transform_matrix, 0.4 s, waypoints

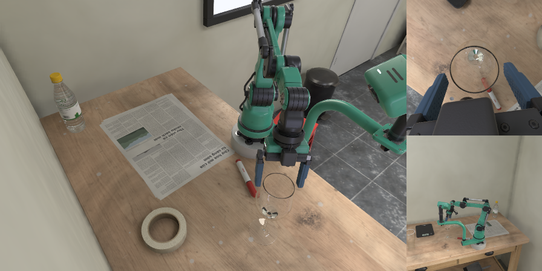R 191 243 212, 16 20 -97, 79 -61 0, 76. Camera 523 423 681, -43 -57 -71, -80 59 1
matrix: 0.592 0.789 0.163 0.191 0.763 -0.614 0.204 0.243 0.261 0.003 -0.965 0.212; gripper: 0.076

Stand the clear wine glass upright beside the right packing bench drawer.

matrix: 0.592 0.790 0.161 0.193 0.763 -0.614 0.203 0.246 0.259 0.003 -0.966 0.201; gripper: 0.068
